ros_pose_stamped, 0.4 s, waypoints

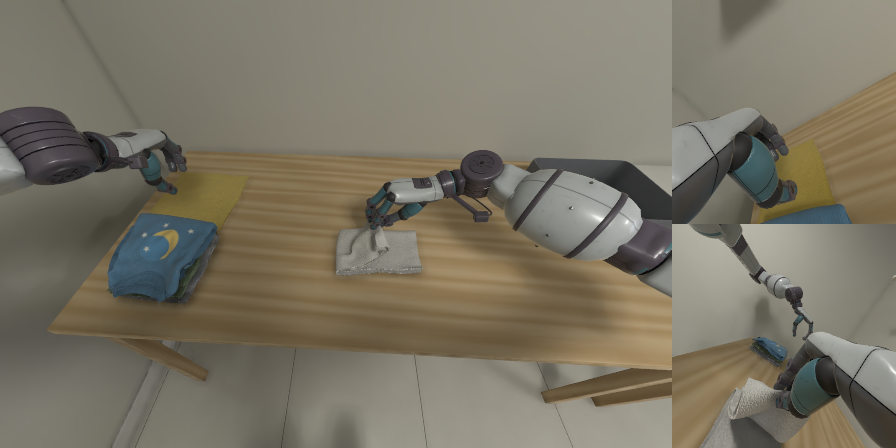R 638 -104 918, -1 53 -84, -3 84 53, 0, tips 19 43 154, 31 62 155, 7 64 156. L 698 388 1014, 26 0 -97, -97 -4 -26, 44, tips 21 -26 153, 30 -90 154, 6 -91 154. Base. Head 0 49. Camera 212 0 1395, 66 0 -75, 0 -100 0
right_pose: {position: {x: 0.6384, y: -0.1037, z: 0.9180}, orientation: {x: 0.015, y: -0.960, z: -0.278, w: 0.002}}
right_gripper: {position: 0.0000}
right_thumb: {thumb_x: 0.0188, thumb_y: 0.0435, thumb_z: 0.1538}
right_index: {index_x: 0.0314, index_y: 0.0616, index_z: 0.1546}
right_middle: {middle_x: 0.0072, middle_y: 0.0643, middle_z: 0.1562}
left_pose: {position: {x: 0.6980, y: 0.3877, z: 1.0140}, orientation: {x: -0.714, y: 0.688, z: -0.092, w: 0.092}}
left_gripper: {position: 0.0445}
left_thumb: {thumb_x: 0.0212, thumb_y: -0.0257, thumb_z: 0.1529}
left_index: {index_x: 0.0298, index_y: -0.0904, index_z: 0.1542}
left_middle: {middle_x: 0.0058, middle_y: -0.0907, middle_z: 0.1541}
base: {forward: 0.0000, left: 0.0000, turn_left: 0.000}
head: {pan: -0.001, tilt: 0.851}

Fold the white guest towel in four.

right_pose: {position: {x: 0.6404, y: -0.1387, z: 0.8809}, orientation: {x: 0.014, y: -0.953, z: -0.302, w: 0.001}}
right_thumb: {thumb_x: 0.0242, thumb_y: 0.0746, thumb_z: 0.1414}
right_index: {index_x: 0.0283, index_y: 0.0423, index_z: 0.1454}
right_middle: {middle_x: 0.0067, middle_y: 0.0516, middle_z: 0.1491}
left_pose: {position: {x: 0.6981, y: 0.3877, z: 1.0138}, orientation: {x: -0.714, y: 0.688, z: -0.092, w: 0.092}}
left_gripper: {position: 0.0446}
left_thumb: {thumb_x: 0.0214, thumb_y: -0.0254, thumb_z: 0.1530}
base: {forward: -0.0001, left: -0.0001, turn_left: 0.000}
